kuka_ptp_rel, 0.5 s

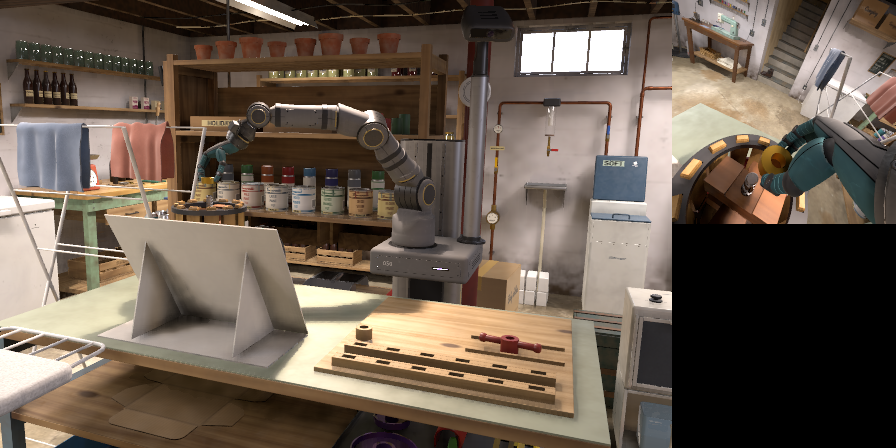R joints 21 39 -49 60 21 50 45, 451 -469 319, 37 -4 -93, -12 -99 0, 35, tips 14 14 104, 18 63 105, 4 62 105. Torso joints 583. Base. Camera 1755 427 461, -91 -37 -17, -38 93 1

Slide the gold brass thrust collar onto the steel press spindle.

PTP_REL {A1 0.24, A2 0.23, A3 0.09, A4 -0.48, A5 0.09, A6 0.21, A7 0.04}
GRIP(20.9)
SET_thumb({thumb_x -1.4, thumb_y -0.2, thumb_z 0.1})
